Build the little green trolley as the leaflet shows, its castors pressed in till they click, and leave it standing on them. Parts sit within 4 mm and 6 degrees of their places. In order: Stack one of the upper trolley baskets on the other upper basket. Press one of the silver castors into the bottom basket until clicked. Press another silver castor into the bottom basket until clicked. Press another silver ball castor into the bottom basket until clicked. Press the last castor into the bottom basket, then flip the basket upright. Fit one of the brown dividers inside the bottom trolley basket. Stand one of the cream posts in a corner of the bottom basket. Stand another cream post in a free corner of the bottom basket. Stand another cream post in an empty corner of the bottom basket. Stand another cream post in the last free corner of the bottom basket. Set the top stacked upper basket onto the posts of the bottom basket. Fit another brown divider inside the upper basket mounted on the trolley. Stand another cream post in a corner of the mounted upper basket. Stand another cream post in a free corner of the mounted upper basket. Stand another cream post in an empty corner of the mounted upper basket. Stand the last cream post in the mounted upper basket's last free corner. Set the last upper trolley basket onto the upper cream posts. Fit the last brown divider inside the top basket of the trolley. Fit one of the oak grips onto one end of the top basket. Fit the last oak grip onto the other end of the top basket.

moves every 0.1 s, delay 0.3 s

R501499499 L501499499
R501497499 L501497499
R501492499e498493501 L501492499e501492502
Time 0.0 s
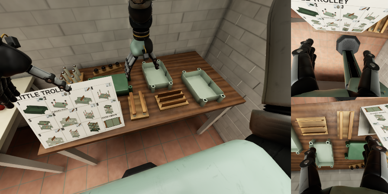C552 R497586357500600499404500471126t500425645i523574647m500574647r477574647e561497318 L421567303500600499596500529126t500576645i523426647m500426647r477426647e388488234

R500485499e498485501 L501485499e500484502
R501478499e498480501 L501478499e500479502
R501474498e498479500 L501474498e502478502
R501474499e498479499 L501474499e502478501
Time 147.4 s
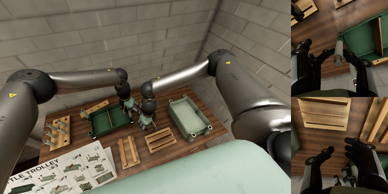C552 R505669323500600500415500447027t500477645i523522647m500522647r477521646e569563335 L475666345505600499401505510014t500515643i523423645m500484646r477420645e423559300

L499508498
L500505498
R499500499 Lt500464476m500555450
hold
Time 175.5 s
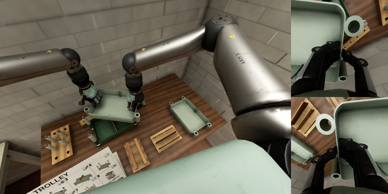C553 R487642341500600500400500505000t500492644i523506646m500505646r477506646e554538336 L424642344500600500400500505000t500508644i523494646m500494646r477494646e390542283

R483500518500485500500e475498497 L488499483500485501500e489498490
R483500517500485499500 L490500484500484500500e492493491
R482500517501485500500 L491500485500485500500e490497490
R480500517501485500500 L492500484500485500500e490502490
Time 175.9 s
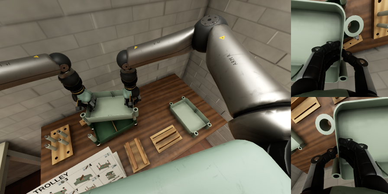C553 R479644350500600499402500479000t500492644i523505646m500505646r477506646e546538335 L417643336500600500402500479000t500508644i523494646m500494646r477494646e384543277

R480500516501485500500 L493500485500485500500e490504490
R480501514500486500500t500537472i500481490r500476485 L494501485500486500500e493504492
R483500512500488500500 L496500488500488500500
R488499508501491500500 L498499492500491501500
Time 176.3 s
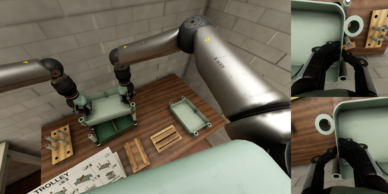C553 R472645357500600500409500459000t500492644i523505646m500505646r477506646e534538333 L413645330500600500409500459000t500508644i523494646m500494646r477494646e379544271

R495498503501496500500 L501498496
L502497498500499500500
hold
R501498499
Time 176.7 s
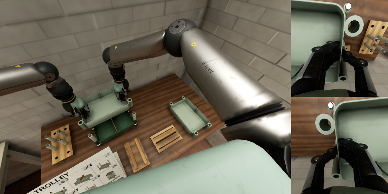C552 R466645362500600500415500447000t500492644i523505646m500505646r477505646e527539330 L412645327500600500415500447000t500508644i523494646m500494646r477495646e377544269

hold
R501499497 L502498498
R505501492 L506501493
R509502486 L510503487
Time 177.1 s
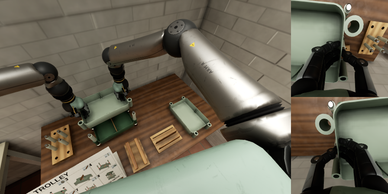C553 R466645362500600500415500447000t500492644i523505646m500505646r477506646e527539330 L412645327500600500415500447000t500508644i523494646m500494646r477495646e376544268

R511504482 L512504483500500501500
R511505482 L512504482
R508507486 L509506487
R505508491 L506508492
